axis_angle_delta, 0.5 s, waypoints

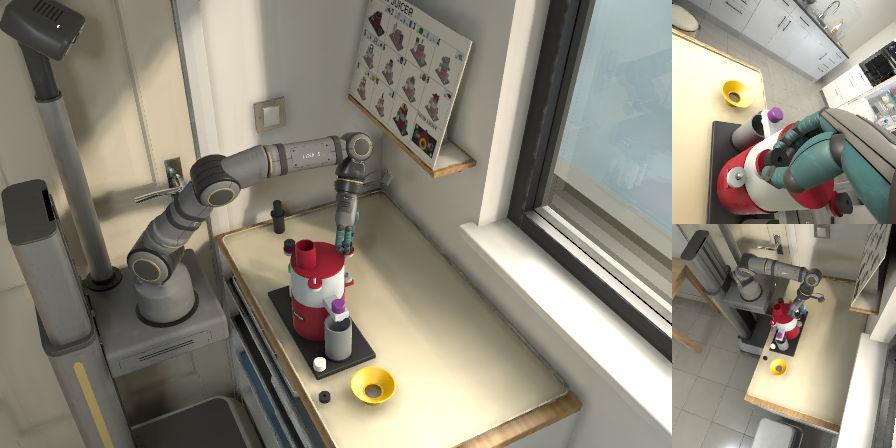R 448 -187 235, 0 0 -100, -67 -74 0, 19, tips 14 24 104, 18 56 105, 3 56 105. Base. Camera -64 -1180 1177, 34 70 -62, 90 -44 0

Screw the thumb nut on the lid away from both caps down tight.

position: 0.0 0.0 0.1; rotation: -0.01 0.01 1.00 13.3; gripper: 2.2; thumb: 0.0 -0.2 0.0; index: 0.1 0.1 0.0; middle: 0.0 0.2 0.0
base: 0.0 0.0 0.0
